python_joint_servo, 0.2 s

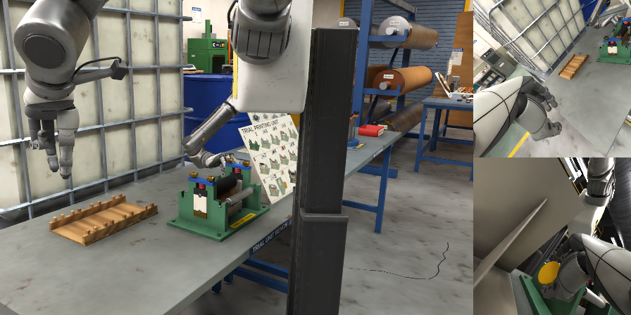R joints -2 63 -46 93 137 -98 -131, 124 -324 84, -48 67 -57, -35 44 82, 32, tips 13 17 134, 16 83 135, 7 48 68, -11 47 60. L joints 7 121 -30 127 146 -28 -62, 404 446 348, 0 0 -100, -57 82 0, 32, tips 15 -27 134, 25 -74 136, 7 -75 135, -11 -44 71. Torso joints 874. Base. Camera 110 1078 539, 1 -97 -26, -100 -1 2
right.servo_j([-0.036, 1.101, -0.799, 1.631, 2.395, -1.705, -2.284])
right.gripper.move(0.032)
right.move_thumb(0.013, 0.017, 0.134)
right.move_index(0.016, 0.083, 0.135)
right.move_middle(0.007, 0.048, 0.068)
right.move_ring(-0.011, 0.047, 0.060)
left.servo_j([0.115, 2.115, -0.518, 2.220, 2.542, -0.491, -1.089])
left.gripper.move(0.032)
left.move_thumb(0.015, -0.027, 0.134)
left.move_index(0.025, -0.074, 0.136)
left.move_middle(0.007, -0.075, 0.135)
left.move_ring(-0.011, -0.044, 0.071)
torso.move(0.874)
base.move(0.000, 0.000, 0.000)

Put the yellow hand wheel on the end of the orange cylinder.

right.servo_j([-0.098, 1.055, -0.774, 1.589, 2.399, -1.750, -2.459])
right.gripper.move(0.017)
right.move_thumb(0.015, 0.042, 0.129)
right.move_index(0.019, 0.058, 0.130)
right.move_ring(-0.011, 0.046, 0.061)
left.servo_j([0.113, 2.114, -0.516, 2.219, 2.539, -0.492, -1.086])
left.move_index(0.025, -0.075, 0.135)
left.move_middle(0.007, -0.075, 0.136)
left.move_ring(-0.010, -0.043, 0.071)
base.move(0.000, 0.000, -0.001)
